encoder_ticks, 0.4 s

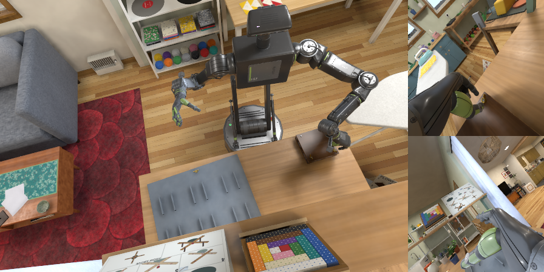R joints -24 26 72 142 86 -48 57, 316 -398 1211, 79 61 -8, 60 -73 32, 96, tips 15 -12 123, 21 106 124, 4 106 125, -13 107 122, -28 104 102. L joints 75 52 -85 106 49 -107 123, 479 334 929, 1 0 -100, -28 -96 0, 9, tips 15 -30 125, 16 -64 125, 6 -43 74, -10 -40 66, -21 -39 59. Torso joints 444. Base. Camera 893 -239 2226, -41 -9 -91, 9 99 -14
1772,2347,2867,3669,3029,1496,2696,96,15,-12,123,21,106,124,4,106,125,-13,107,122,-28,104,102,2900,2645,1081,3249,2601,827,3453,9,15,-30,125,16,-64,125,6,-43,74,-10,-40,66,-21,-39,59,444,0,0,2048

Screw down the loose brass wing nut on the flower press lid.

1772,2346,2868,3670,3030,1496,2696,96,15,-12,123,21,106,124,4,106,125,-13,107,122,-28,104,102,2888,2712,1040,3309,2528,986,3292,1,15,-35,124,16,-60,125,6,-44,74,-10,-40,66,-21,-39,59,445,0,0,2048
